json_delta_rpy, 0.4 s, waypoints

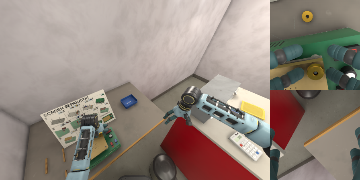R 418 -258 255, 0 0 -100, 0 100 0, 112, tips 19 -66 131, 19 66 131, -19 66 131, -19 -66 131. L 401 252 95, 9 2 -100, 42 -91 1, 29, tips 18 22 109, 19 -23 109, -19 -23 109, -19 23 109. Base. Head 0 43. Camera 136 -1 776, 73 0 -68, 0 -100 0

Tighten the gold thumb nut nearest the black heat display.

{"right": {"position": {"x": 0.0, "y": -0.1, "z": 0.0}, "thumb": {"thumb_x": 0.0, "thumb_y": 0.1, "thumb_z": 0.0}, "index": {"index_x": 0.0, "index_y": -0.1, "index_z": 0.1}, "middle": {"middle_x": 0.0, "middle_y": -0.2, "middle_z": 0.1}, "ring": {"ring_x": 0.0, "ring_y": 0.1, "ring_z": 0.1}}, "left": {"position": {"x": -1.4, "y": 2.6, "z": 0.6}, "rotation": {"roll": 0.5, "pitch": 0.0, "yaw": 10.1}, "thumb": {"thumb_x": 0.0, "thumb_y": 0.1, "thumb_z": 0.1}, "index": {"index_x": 0.0, "index_y": 0.4, "index_z": 0.4}, "middle": {"middle_x": 0.0, "middle_y": 0.3, "middle_z": 0.0}, "ring": {"ring_x": 0.0, "ring_y": -0.7, "ring_z": 0.0}}, "base": {"forward": 0.0, "left": -0.2, "turn_left": 0.0}}
